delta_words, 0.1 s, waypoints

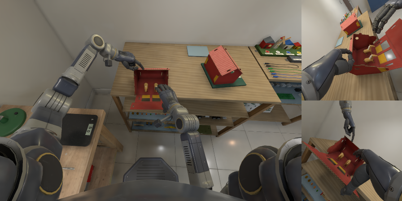R 54 553 352, -17 87 47, -29 -50 82, 96, tips 15 -21 118, 21 113 119, 4 114 121, -13 115 117, -28 112 97. L -110 507 525, 12 99 5, -93 13 -34, 0, tips 32 -78 95, 29 -111 121, 5 -40 64, -10 -38 59, -22 -37 54. Base. Head 0 58. Camera 1510, 0 85 53, 100 0 0

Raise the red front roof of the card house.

R left 1 up 31 away 36 tipnear 7 cw 6 tipright 2t500501500m500500500r500500500l500500500 L down 5 tipnear 1 tipleft 1t500500500i500505502m500500500r500500500l500500500 B500500500 E500500
